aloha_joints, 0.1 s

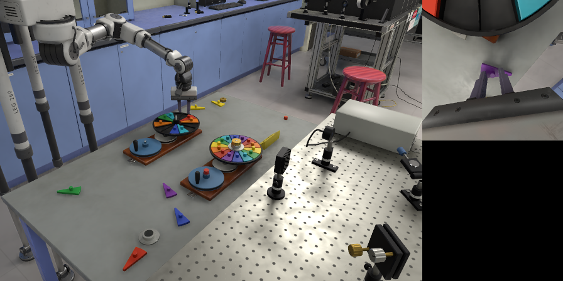R joints -105 93 109 111 -86 -72 55, 519 358 23, 0 0 -100, -87 -49 0, 26. Torso joints 635. Base. Camera 1212 -791 693, -37 77 -52, 89 45 2
[-1.839, 1.620, 1.895, 1.936, -1.496, -1.251, 0.956, 0.23, 0.635, 0.000, 0.000, 0.000]

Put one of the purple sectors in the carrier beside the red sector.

[-1.839, 1.619, 1.896, 1.936, -1.495, -1.251, 0.956, 0.08, 0.635, 0.000, 0.000, 0.000]
